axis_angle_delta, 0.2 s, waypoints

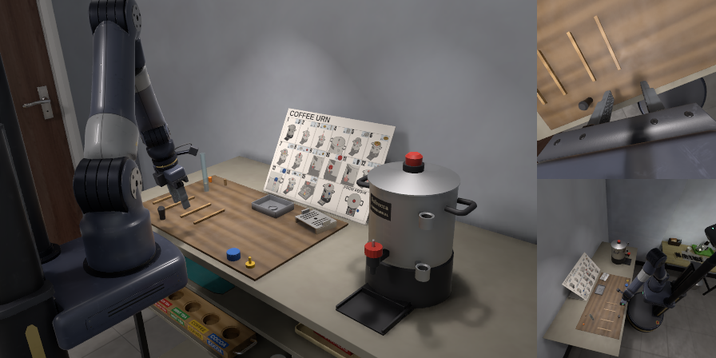R 365 224 882, 21 -4 -98, -13 -99 1, 49. Base. Camera -332 -892 1460, 64 67 -38, 71 -70 -6

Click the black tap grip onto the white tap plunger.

position: -0.3 5.2 -1.0; rotation: 0.15 0.26 0.95 3.7
base: 0.0 0.0 0.0
